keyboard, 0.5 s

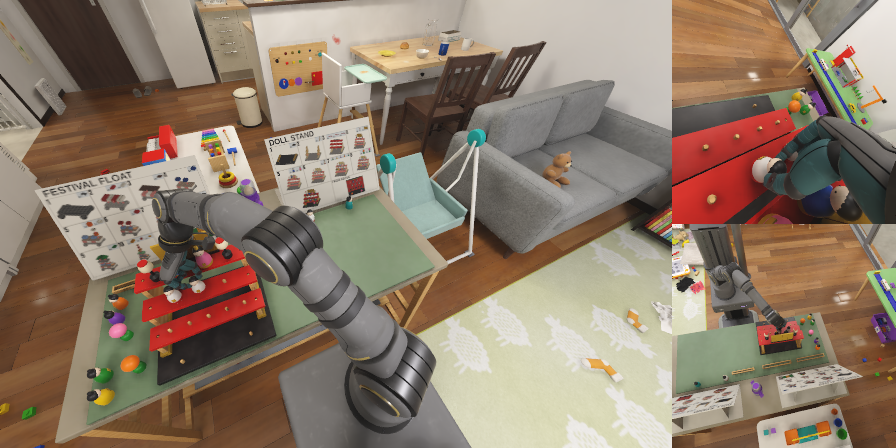R -357 563 314, 15 98 15, -65 22 -73, 10, tips 13 23 105, 13 53 106, 5 38 54. Base. Camera 727, 0 74 67, 100 0 0

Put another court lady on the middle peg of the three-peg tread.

> d1 f2 x10 thumb 0 -5 1 index -1 4 2
